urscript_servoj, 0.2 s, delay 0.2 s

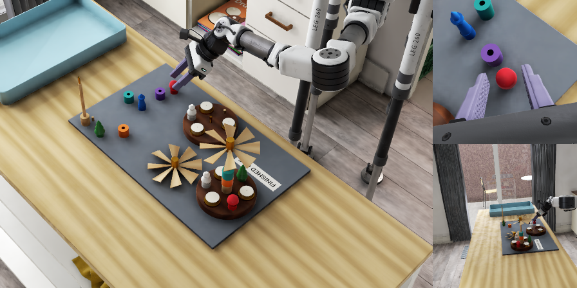R joints -1 99 101 124 131 61 -79, 524 -469 56, 35 -57 -75, -85 -52 0, 44. Torso joints 641. Base. Camera 1879 129 1400, -64 -22 -74, -36 93 3
servoj([-0.0256, 1.7244, 1.7656, 2.1583, 2.2889, 1.0710, -1.3734])
rq_move(154)
set_torso([0.641])
set_base([0.000, 0.000, 0.0000])

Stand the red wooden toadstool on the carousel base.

servoj([-0.0118, 1.6906, 1.7974, 2.1356, 2.3331, 1.0638, -1.3793])
